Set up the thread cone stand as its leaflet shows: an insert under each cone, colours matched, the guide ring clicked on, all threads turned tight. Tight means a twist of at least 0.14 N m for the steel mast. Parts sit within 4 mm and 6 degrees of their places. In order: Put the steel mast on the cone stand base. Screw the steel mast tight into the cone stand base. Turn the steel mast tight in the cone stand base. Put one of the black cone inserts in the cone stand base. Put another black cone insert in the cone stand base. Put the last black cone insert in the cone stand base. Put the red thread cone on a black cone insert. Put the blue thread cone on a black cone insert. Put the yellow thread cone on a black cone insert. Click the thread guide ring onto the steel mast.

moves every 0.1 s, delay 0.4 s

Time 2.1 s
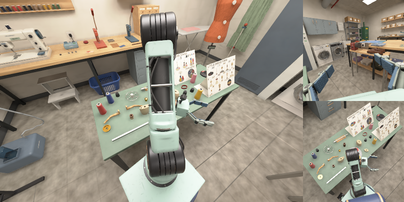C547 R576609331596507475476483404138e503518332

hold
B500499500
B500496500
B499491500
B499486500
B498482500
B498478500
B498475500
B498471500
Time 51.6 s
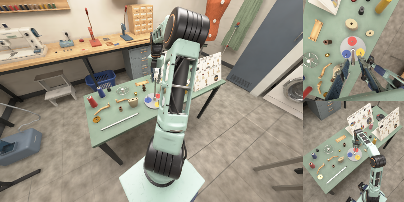C547 R505613412501600500596499473034e520517330

R501500500500549500500
R501500500500551500500
R501500500500552499500
R501500500500551499500
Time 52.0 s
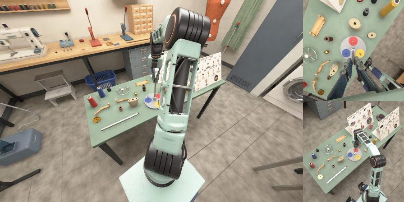C547 R505613412501600500595499468012e521517330

R501500499500551499500
R501500499500552499500
R502500499500552499500
R502500499500552499500
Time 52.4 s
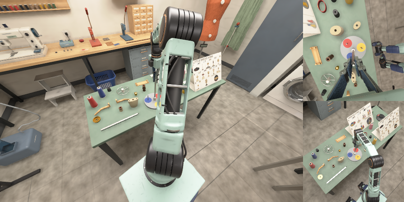C547 R505613412500600500545500411012e516516329

R502500499500551499500
R501500498499551499500
R501500498499552499500
R501500498500551499500
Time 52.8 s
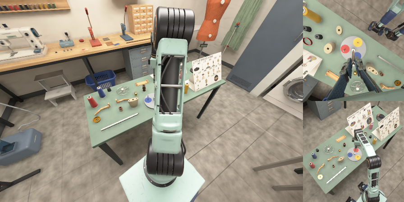C547 R505613412499600500469500405012e512515329

R501500498500551499500
R501500498500551500500
R501500498499552500500
R501500498499552500500
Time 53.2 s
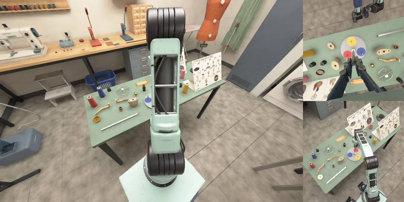C547 R505613412500600500411500455012e507515329

R500500498499551499500
R500500498500552499500
R500500498500551500500
R500500498500551500500e492501500
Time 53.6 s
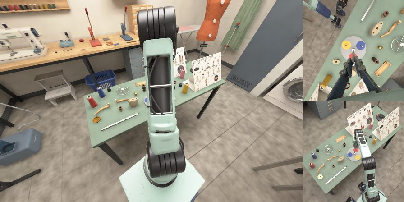C547 R505613413499600501408499539012e501516329

R500500498500552500500
R500500499500552500500
R500500499499551499500
R500500499500550499500
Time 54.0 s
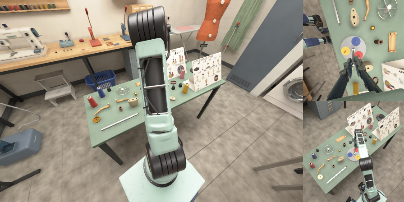C547 R505613412500600501454499589012e497516329

R500500499500551499500
R500500499500552500500
R500500500500552500500
R500500500500551499500
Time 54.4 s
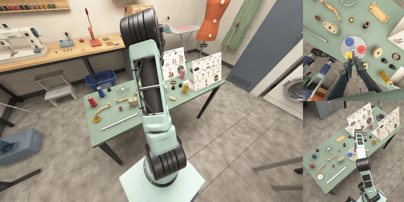C547 R505613412500600500530500596012e493517329

R500500500500552499500
R500500500500548499500
R501499500500529499500
R501499500500510499500
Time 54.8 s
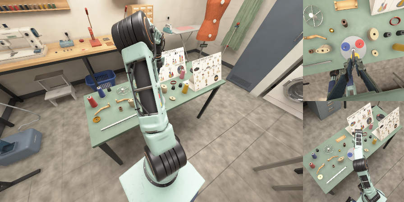C547 R505614412500600500588500547012e487519330

hold
hold
R501499500500499500522
R501499500500495500500
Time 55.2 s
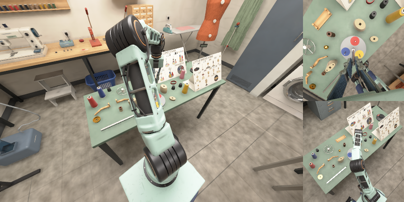C547 R505614412500600500600500493012e483521330

R501499500500478500500
R499501500500459500500
R499501500500451500500
R500500499500449500500
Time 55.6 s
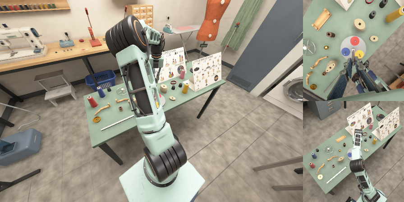C547 R505613412500600500600500494015e483522330

R500500500500449500500
R500500500500449500500
R500500500500448500500
R500500500500448501500
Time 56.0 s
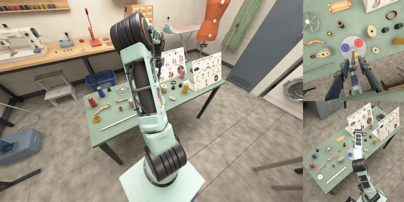C547 R505614412500600500586500552034e486520330

R499500500499449501500
R500499500499449500500
R500500500500448500500
R500500500500449501500
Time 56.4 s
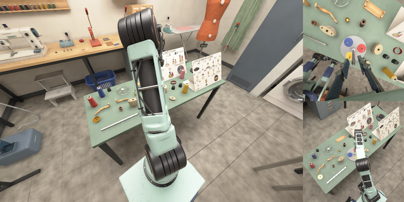C547 R505614412501600501524499597034e491517329

R500500500500449501500
R500500500500449500500
R500500500500449500500
R500500500500449500500
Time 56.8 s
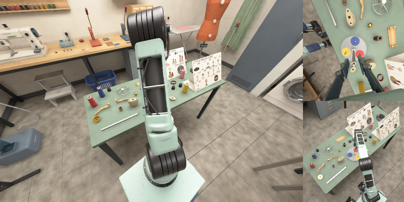C547 R505613412500600500440500580034e498516329

R500500500500448500500
R500500500499448500500
R500500500499449500500
R500501500499450501500
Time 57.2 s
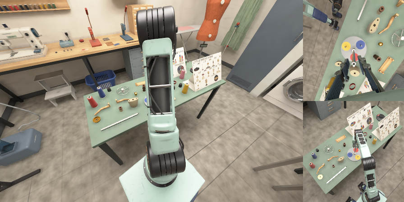C547 R505613412500600501403500525034e502515329

R500500500500449501500
R500500500500448500500
R500500500500449500500
R500500500500449500500
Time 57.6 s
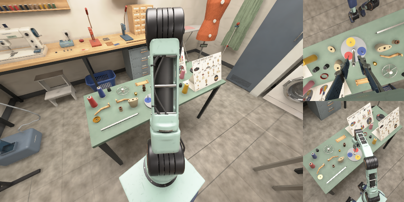C547 R505613412500600500414500450034e506515329

R500500500500449500500
R500500500499449500500
R500500500499449500500
R500500500500448501500
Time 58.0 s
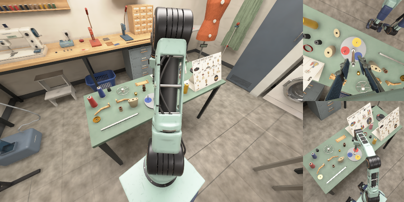C547 R505613412500600500475500403034e511516329

R500500500500448501500
R500500500500449500500
R500500500500450500500
R500500500499452500466
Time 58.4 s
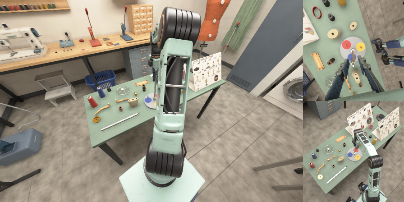C547 R505613412501600500550499413034e515516330

R500500500499471500500
R500500500500495501500
R500500500501521500500
R501500500500540500500
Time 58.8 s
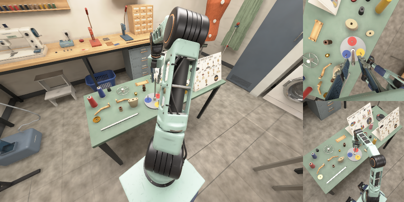C547 R505613412501600500596499473034e520517330

R501500500500549500500
R501500500500551499500
R501500499500553499500
R501500499500552499500
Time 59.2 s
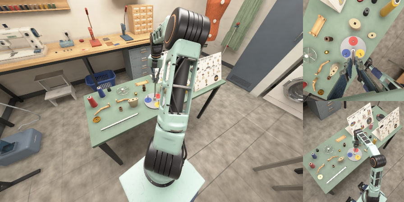C547 R505614412500600500595500468012e521517330

R501500499500552499500
R501500499500552499500
R501500499500551499500
R501500499500551499500
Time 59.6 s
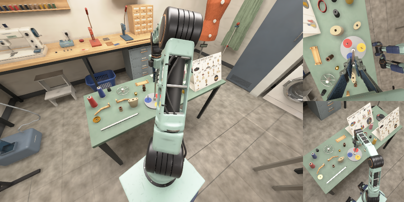C547 R505614412500600500545500411012e516516329

R501500499500551499500
R501500499500551500500
R501500498500551500500
R501500498499551500500e493500500
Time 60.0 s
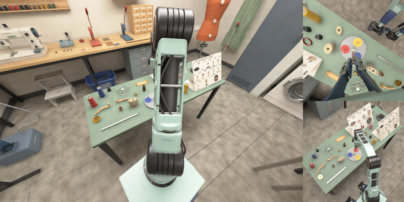C547 R505614412500600500469500405012e511515329

R501500498499551499500
R501500498499551499500
R501500498500551500500
R501500498500551500500
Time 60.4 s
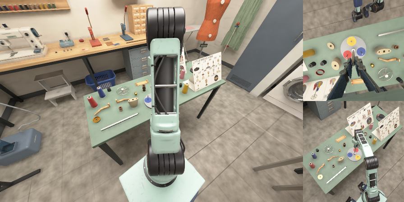C547 R505614412499600501411500454012e507515329

R500500498499552499500
R500500498499551499500
R500500498500551500500
R500500498500552500500
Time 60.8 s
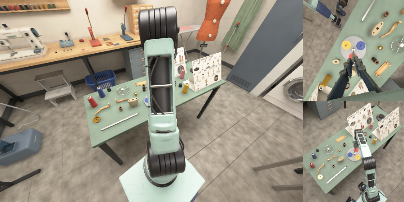C547 R505614412499600501408499540012e502515329

R500500499500552499500
R500500499500551499500
R500500499500552500500
R500500499500551500500
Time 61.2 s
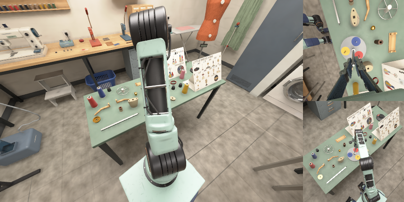C547 R505614412500600501454499589012e498516329

R500500499500552499500
R500500499500551499500
R500500499500551500500
R500500500500552500500
